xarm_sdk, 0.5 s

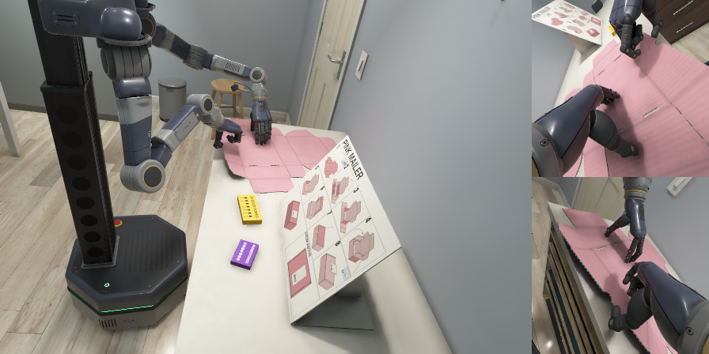R 393 -45 29, 10 5 -99, 90 42 12, 30, tips 17 15 108, 16 77 107, 6 43 74, -10 40 66, -22 39 60. L 525 67 15, 1 -2 -100, 0 100 -2, 96, tips 16 10 122, 21 -106 124, 3 -109 125, -13 -107 122, -28 -104 102. Base. Camera 178 -1123 660, 28 78 -56, 96 -24 15
right.set_servo_cartesian([392.6, -45.5, 29.3, 173.4, 0.0, 115.1])
right.set_gripper_position(264)
right.move_thumb(16.6, 15.2, 107.8)
right.move_index(16.1, 76.7, 107.1)
right.move_middle(6.1, 43.4, 74.1)
right.move_ring(-10.2, 40.3, 66.3)
right.move_little(-21.6, 39.3, 59.5)
left.set_servo_cartesian([524.8, 67.1, 14.9, -178.8, 0.8, -179.8])
left.set_gripper_position(850)
left.move_thumb(15.8, 10.3, 122.4)
left.move_index(21.1, -105.7, 124.2)
left.move_middle(2.7, -108.8, 124.7)
left.move_ring(-12.5, -106.9, 121.5)
left.move_little(-28.1, -104.4, 102.2)
base.move(0.0, 0.0, 0.0)

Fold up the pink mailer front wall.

right.set_servo_cartesian([428.2, -53.3, 54.7, 175.6, 0.1, 115.1])
right.set_gripper_position(222)
right.move_thumb(15.7, 19.1, 104.8)
right.move_index(15.6, 76.7, 107.1)
right.move_middle(6.1, 43.7, 74.0)
right.move_ring(-10.3, 40.4, 66.6)
right.move_little(-21.3, 39.3, 59.6)
left.set_servo_cartesian([523.1, 68.0, -0.1, -181.3, 0.0, -179.9])
left.move_thumb(16.5, 7.6, 122.9)
left.move_middle(3.0, -107.0, 126.6)
base.move(0.1, 0.0, 0.0)
